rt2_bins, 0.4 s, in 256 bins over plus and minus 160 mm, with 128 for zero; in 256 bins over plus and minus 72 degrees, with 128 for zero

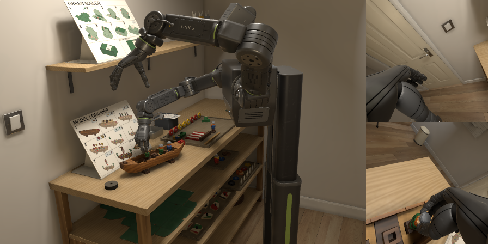R 486 -176 944, -4 -17 -98, 25 95 -18, 15, tips 13 25 105, 20 53 105, 5 53 104, -8 36 47, -18 35 43. L 475 314 1353, 0 0 -100, -100 0 0, 81, tips 13 10 103, 18 -89 104, 3 -90 105, -11 -90 102, -24 -88 86. Base. Camera 347 1400 1574, -2 -95 -30, -100 4 -4

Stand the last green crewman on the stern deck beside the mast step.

0 128 129 127 129 128 128 255 128 128 128 128 128 128 128 128 128 128 128 128 128 128 128 128 128 128 128 128 128 0 128 128 128 128 128 128 128 128 128 128 128 128 128 128 128 128 128 128
